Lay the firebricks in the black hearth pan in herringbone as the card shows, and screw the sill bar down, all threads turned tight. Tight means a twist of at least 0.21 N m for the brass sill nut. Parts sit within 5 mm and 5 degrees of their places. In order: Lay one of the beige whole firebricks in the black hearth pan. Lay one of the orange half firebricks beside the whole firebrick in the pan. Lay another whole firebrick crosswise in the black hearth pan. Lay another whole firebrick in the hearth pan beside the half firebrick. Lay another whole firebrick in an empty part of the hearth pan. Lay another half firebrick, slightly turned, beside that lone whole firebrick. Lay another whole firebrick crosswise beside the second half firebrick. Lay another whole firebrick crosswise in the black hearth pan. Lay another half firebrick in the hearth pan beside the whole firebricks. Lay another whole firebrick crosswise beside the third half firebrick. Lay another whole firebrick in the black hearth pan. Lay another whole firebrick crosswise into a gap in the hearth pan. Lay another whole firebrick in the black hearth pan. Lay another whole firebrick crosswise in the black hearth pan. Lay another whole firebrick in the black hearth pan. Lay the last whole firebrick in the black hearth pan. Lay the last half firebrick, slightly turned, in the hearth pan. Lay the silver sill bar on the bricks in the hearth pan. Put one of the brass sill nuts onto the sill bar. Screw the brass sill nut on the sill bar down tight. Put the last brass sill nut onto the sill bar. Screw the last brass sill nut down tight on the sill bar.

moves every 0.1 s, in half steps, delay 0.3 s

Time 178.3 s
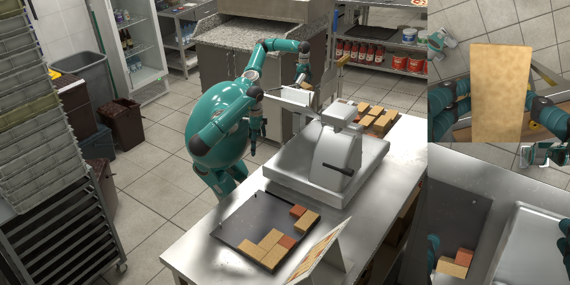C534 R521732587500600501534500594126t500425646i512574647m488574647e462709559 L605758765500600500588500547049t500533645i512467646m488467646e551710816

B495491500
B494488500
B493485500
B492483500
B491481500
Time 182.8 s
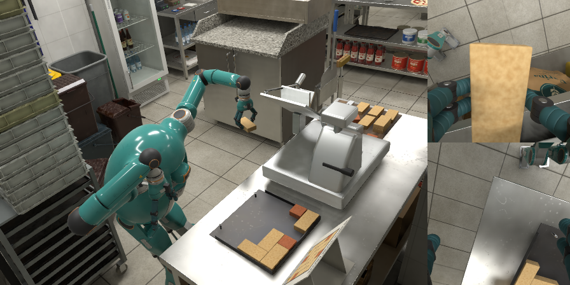C534 R428732493500600500534500594126t500425646i512574647m488574647e368709466 L513759671500600500589500547049t500533645i512467646m488467646e459710722

hold
L495494480500498500500
L491488453
L487480421500496500500
L484476397500492500500
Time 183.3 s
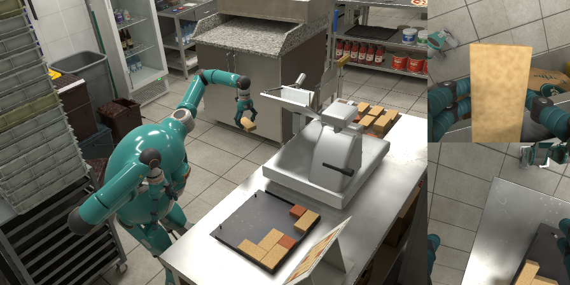C534 R427732493500600500534500594126t500425646i512574647m488574647e368709466 L512758669500600500588500547049t500533645i512467646m488467646e460709722

L487478383500492500500
L491482377500492500500
L496486374498490500500e593484417
L500492372498490500500
L506498374498490500500
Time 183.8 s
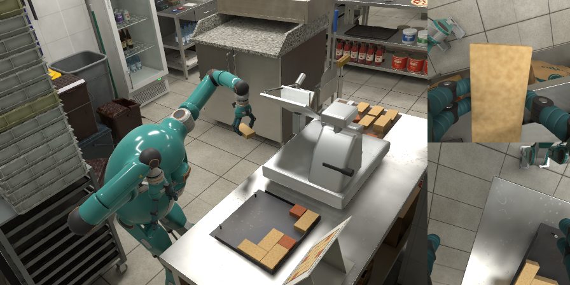C534 R427732493500600500534500594126t500425646i512574647m488574647e368709466 L509753641500600501585499552049t500533645i512467646m488467646e482707709

L512506374500490500500
L517512377500490500500
L523520379498490500500e549500389
L529528382498490500500e539506390
L533532384498492500500e531514392
